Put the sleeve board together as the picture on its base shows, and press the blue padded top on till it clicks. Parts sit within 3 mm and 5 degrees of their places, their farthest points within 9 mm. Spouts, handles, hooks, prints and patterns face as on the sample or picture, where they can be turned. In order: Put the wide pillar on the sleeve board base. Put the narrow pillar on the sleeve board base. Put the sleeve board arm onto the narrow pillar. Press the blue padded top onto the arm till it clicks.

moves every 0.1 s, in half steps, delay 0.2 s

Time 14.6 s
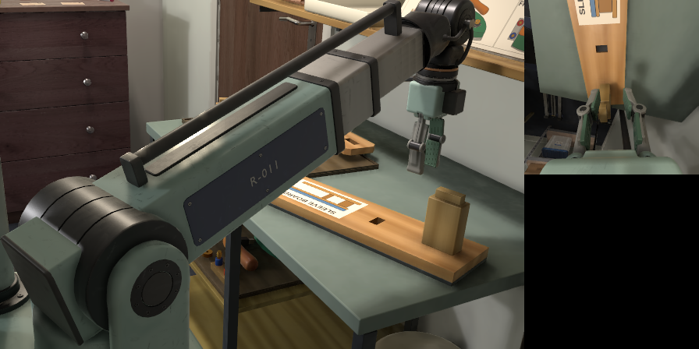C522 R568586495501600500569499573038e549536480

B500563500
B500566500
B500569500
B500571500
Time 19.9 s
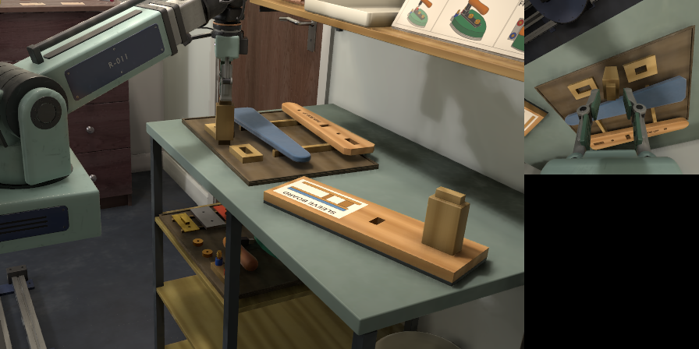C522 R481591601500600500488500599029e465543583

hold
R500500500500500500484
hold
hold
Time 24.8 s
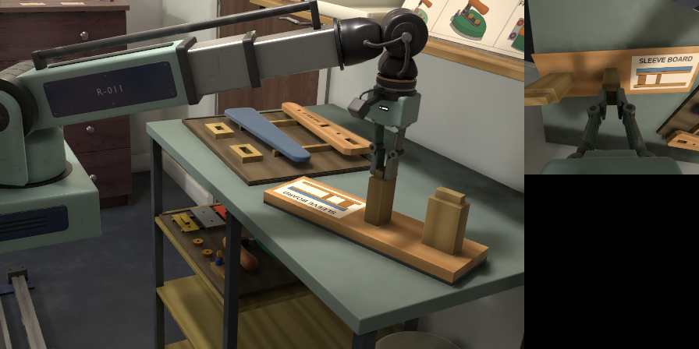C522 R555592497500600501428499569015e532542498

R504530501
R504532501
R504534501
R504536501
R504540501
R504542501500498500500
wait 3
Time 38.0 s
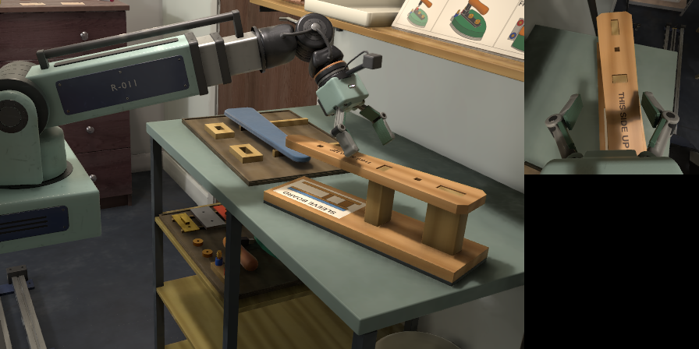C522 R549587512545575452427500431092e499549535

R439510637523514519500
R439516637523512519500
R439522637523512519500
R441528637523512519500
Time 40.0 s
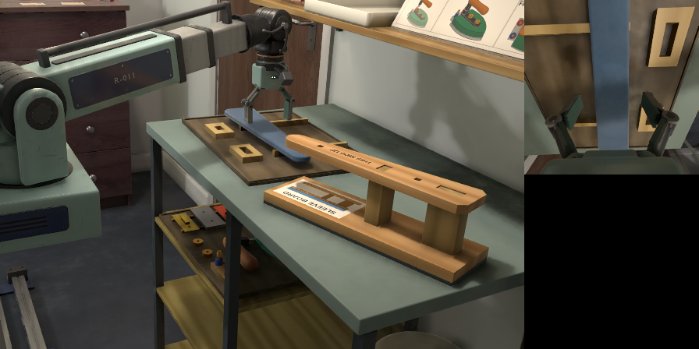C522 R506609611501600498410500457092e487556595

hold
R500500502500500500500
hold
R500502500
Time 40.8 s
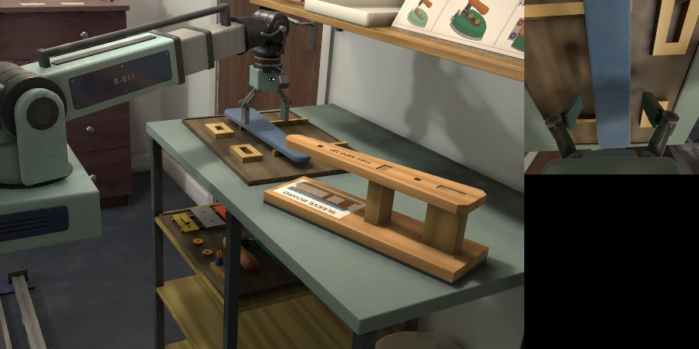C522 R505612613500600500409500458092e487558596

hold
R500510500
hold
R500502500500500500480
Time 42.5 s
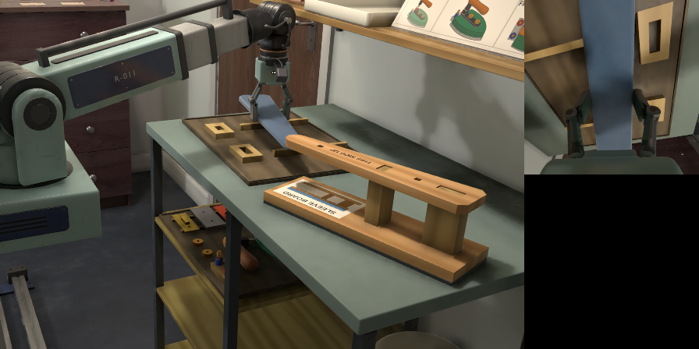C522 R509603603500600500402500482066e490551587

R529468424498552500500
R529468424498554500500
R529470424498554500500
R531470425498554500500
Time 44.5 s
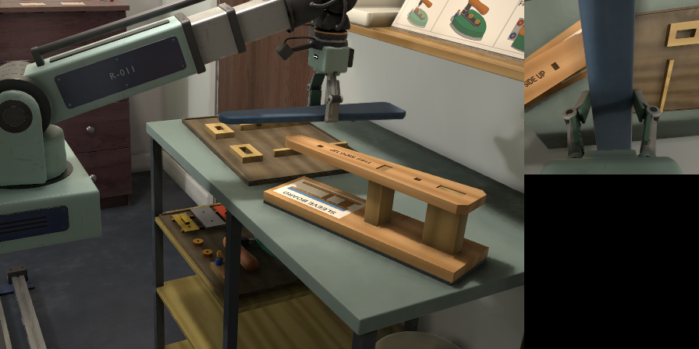C522 R534583544498600499470500595066e512534538

R536492421500552498500
R536492419500552498500
R536492419500552498500
R536492419500552500500
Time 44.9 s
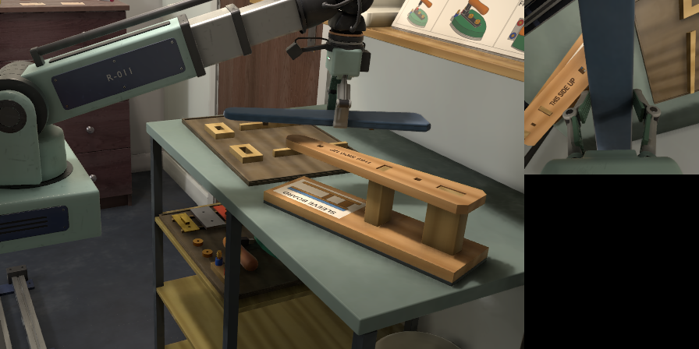C522 R539582531498600500499500600066e517533528

R536494421498552500500
R536496419498552500500
R536496419498554498500
R536498419500554498500
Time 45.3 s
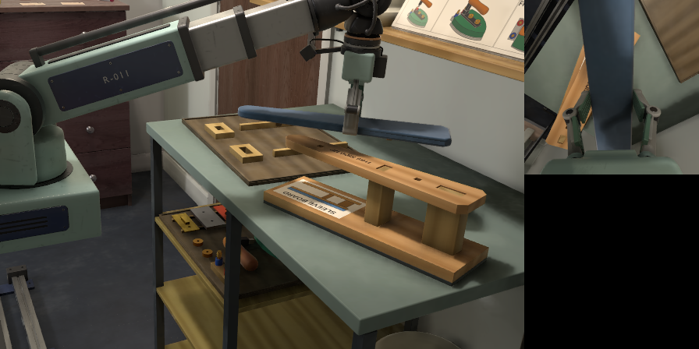C522 R545581519499600500527500596066e522532517

R534500421500552498500
R533504423498550498500
R533510427498548500500
R528518440498540500500
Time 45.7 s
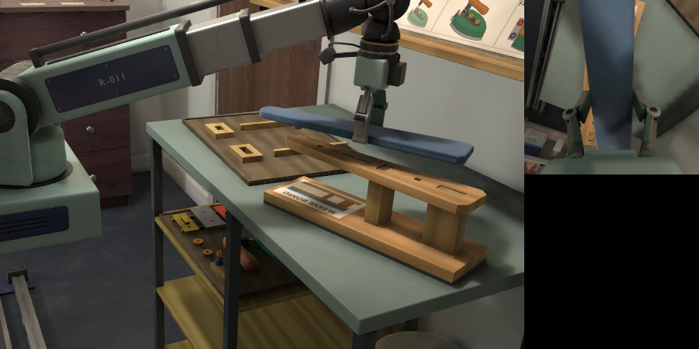C522 R550581506500600500554500584066e527532506

R521524455500530500500
R511518474
R505510487
hold
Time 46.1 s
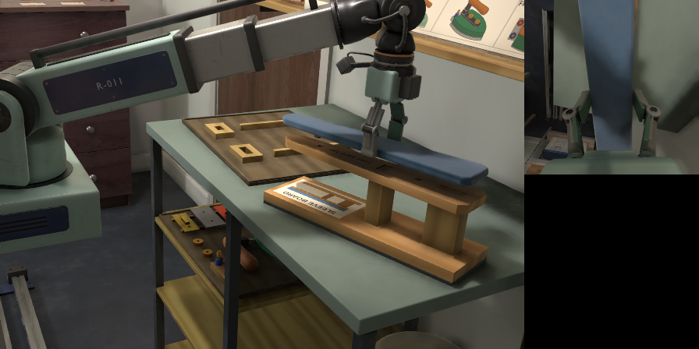C522 R554584498500600500568500573066e530534500

hold
hold
R500504500
R500508502500500498500
R500512502
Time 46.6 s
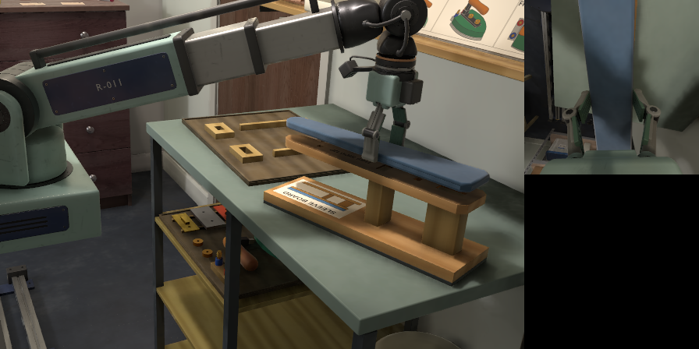C522 R554585497500600500569500572066e531535499

R500514500
R500514500
R500512500
R500508500
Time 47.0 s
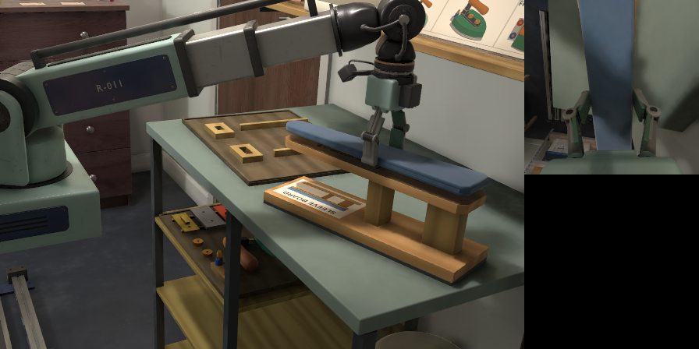C522 R554587498501600500569499572066e530537499

hold
hold
hold
R500504500
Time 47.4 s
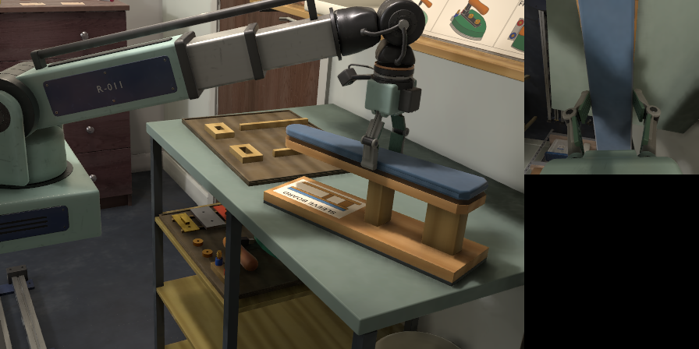C522 R554588498500600500569499572066e530538499

R500510500
R500514500
R500516500
R500514500
R502518500
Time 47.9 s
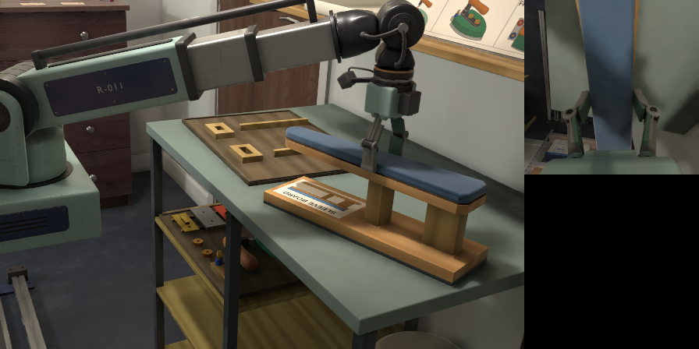C522 R554589498500600500569500572066e530539499

R502524500
R502526500
hold
hold
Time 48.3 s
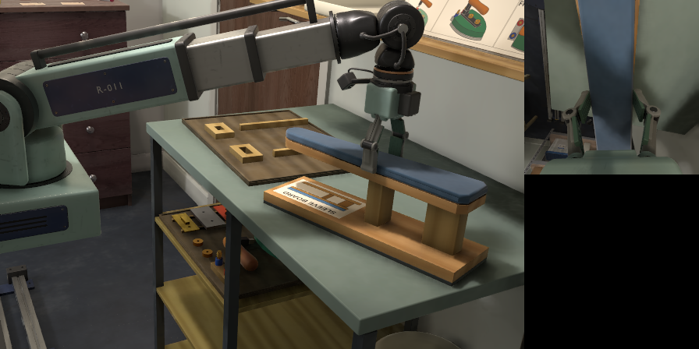C522 R554590498501600499569500572066e530539500

hold
R500512500
R500502500502500500511
R500500500
hold
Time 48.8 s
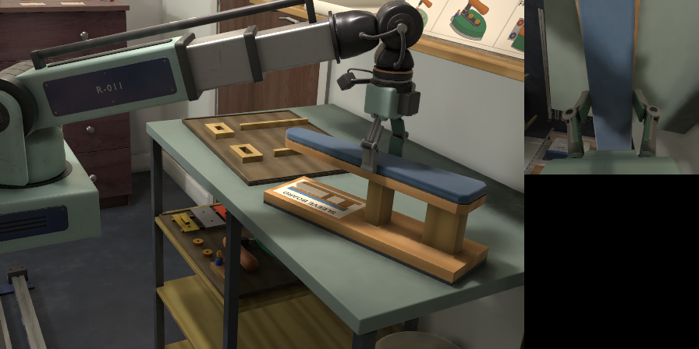C522 R554590498501600499569500572066e530539500

hold
hold
hold
R500496500
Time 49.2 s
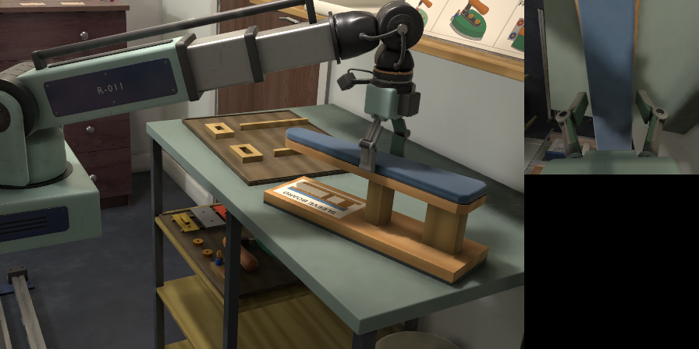C522 R554590498501600500569500572077e530539499

R500486500
R496472497500500500519
R483454491
R465444481
R445442471
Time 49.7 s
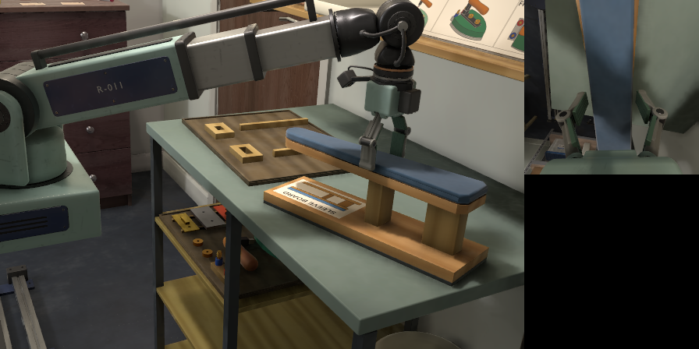C522 R554587497501600500569499572080e529536499

R434448465
R439458468
R452470474
R470484484
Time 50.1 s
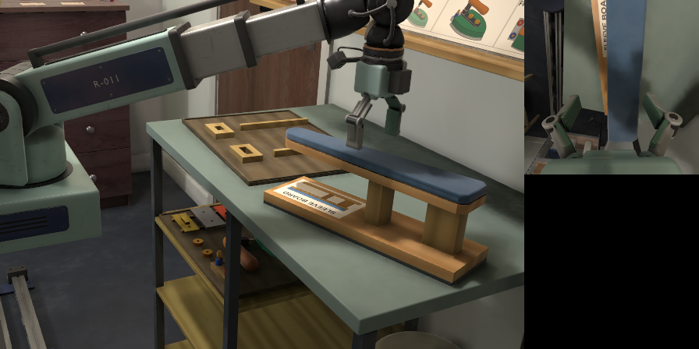C522 R546578493501600500569499572096e521529495

R485492493
hold
hold
hold
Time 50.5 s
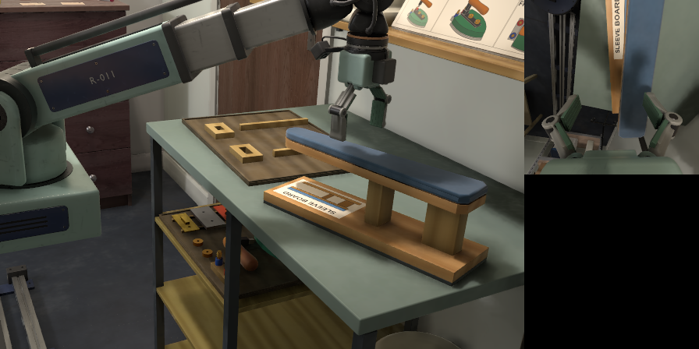C522 R541575491501600500569499572096e518528493

hold
hold
hold
hold
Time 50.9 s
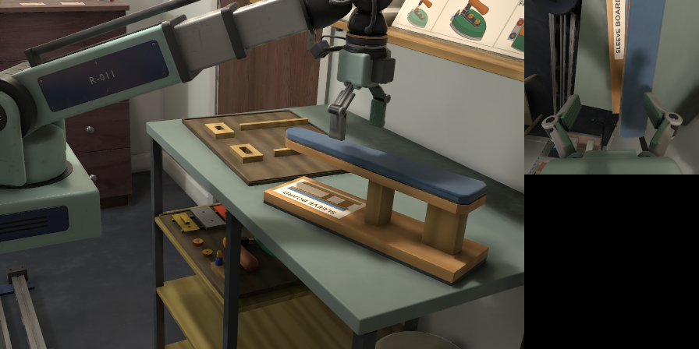C522 R541575491501600500569499572096e518528494

hold
hold
hold
hold
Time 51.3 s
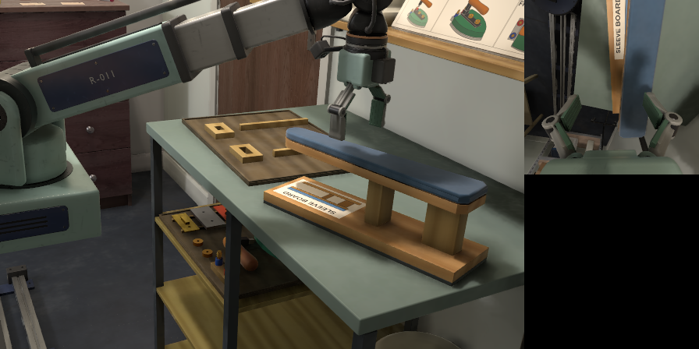C522 R541575491501600500569500572096e518528494

done
